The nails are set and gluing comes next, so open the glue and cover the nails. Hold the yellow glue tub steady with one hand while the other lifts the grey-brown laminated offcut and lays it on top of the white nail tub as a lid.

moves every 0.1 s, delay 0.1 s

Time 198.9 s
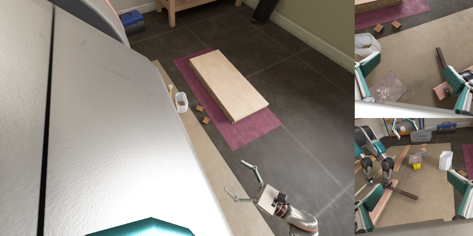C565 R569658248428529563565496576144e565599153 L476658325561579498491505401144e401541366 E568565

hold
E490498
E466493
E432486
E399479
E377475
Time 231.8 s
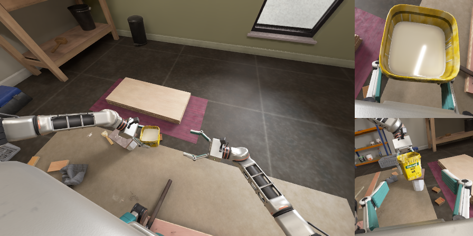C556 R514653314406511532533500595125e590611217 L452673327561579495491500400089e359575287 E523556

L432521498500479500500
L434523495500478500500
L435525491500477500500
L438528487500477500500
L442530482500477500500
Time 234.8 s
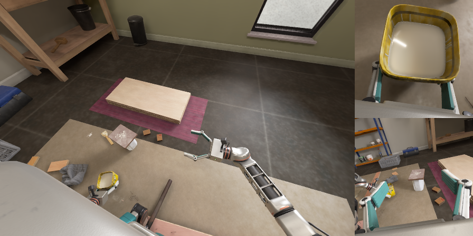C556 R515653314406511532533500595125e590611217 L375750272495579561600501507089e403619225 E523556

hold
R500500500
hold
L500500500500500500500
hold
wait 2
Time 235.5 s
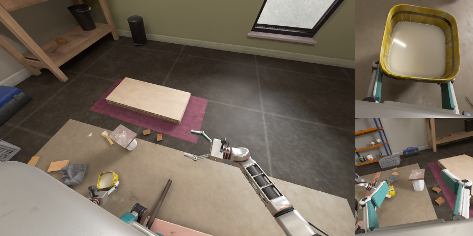C556 R515653313406511532533500595125e590611217 L375751271495579562600501507089e403619225 E523556

L500500501500500500531
hold
hold
hold
hold
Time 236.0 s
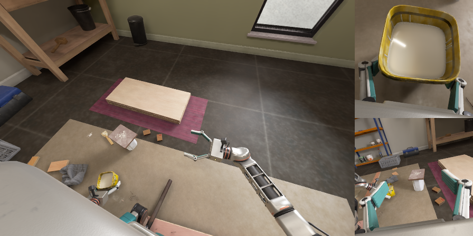C556 R515653314406511532533500595125e590611217 L375751272495579562600501507120e403619226 E523556

hold
L500500500499500499500
hold
L500500499e493498497
L501496496500500499500e496496485
L501491490e498492470
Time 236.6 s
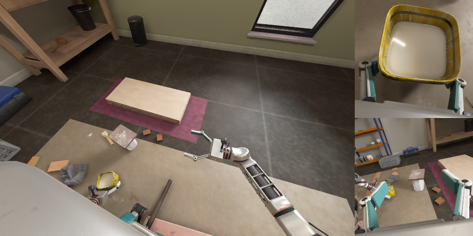C556 R515653314406511532533500595125e590611217 L375751272496579561600500507120e403619225 E523556

L502483482e499487452
L503476477e497481445
L502471476e495476443
L503468476
L502463478
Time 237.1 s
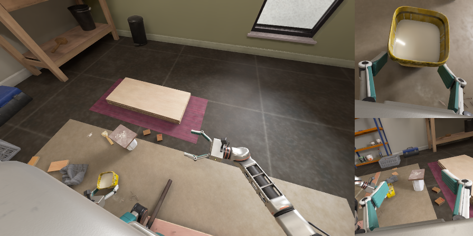C556 R515653314406511532533500595125e590611217 L375743264496579561600500507120e401613207 E523556

L502457479e499467446
L502451482e499463447
L501447484e499462451
L500448486e494460457
L500452487
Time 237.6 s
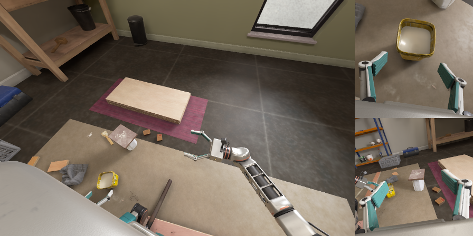C556 R515653313406511532532500595125e590611217 L376724256496580560600500507120e400599185 E523556

L500462490
L500472493
L500483497
hold
hold
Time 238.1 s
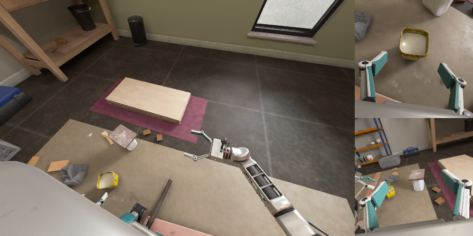C556 R515653314406511532533500595125e590611217 L376710252496579561600500507120e396586174 E523556

hold
hold
hold
hold
hold
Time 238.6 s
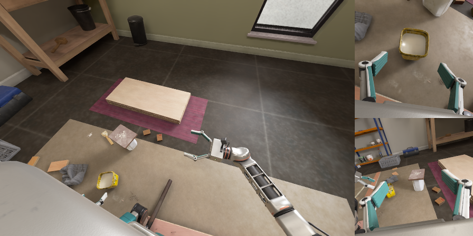C556 R515653314406511532533500595125e590611217 L376710252496579561600500507120e396585174 E523556

hold
hold
hold
hold
hold
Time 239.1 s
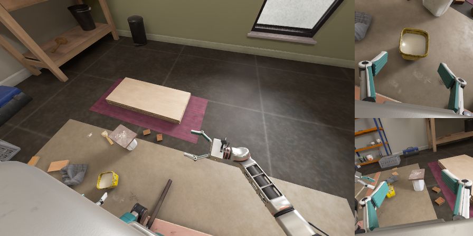C556 R515653314406511532533500595125e590611217 L376710252496579561600500507120e396585174 E523556

done
